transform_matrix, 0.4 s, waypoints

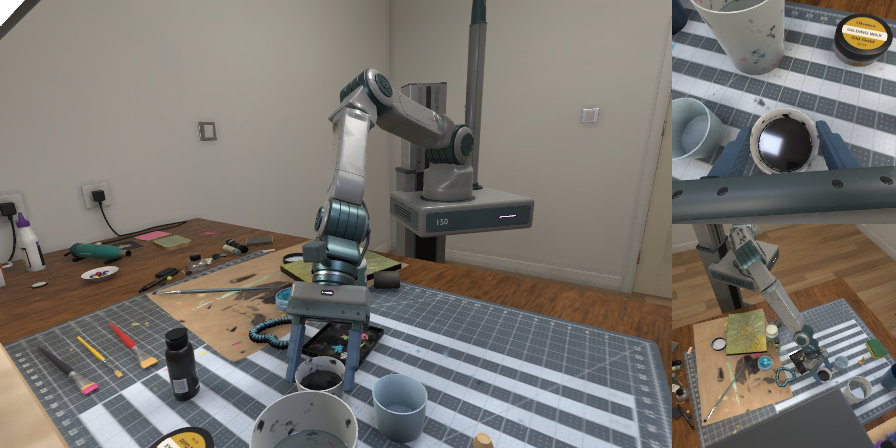R 658 -464 38, 60 -26 -76, -39 -92 1, 67. Camera 1035 -483 344, -96 13 -25, 14 99 -5
matrix: 0.701 -0.387 0.598 0.658 -0.289 -0.922 -0.258 -0.464 0.652 0.008 -0.759 0.038; gripper: 0.067

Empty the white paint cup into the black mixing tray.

matrix: 0.742 -0.227 0.631 0.626 -0.169 -0.974 -0.153 -0.455 0.649 0.007 -0.761 0.072; gripper: 0.063
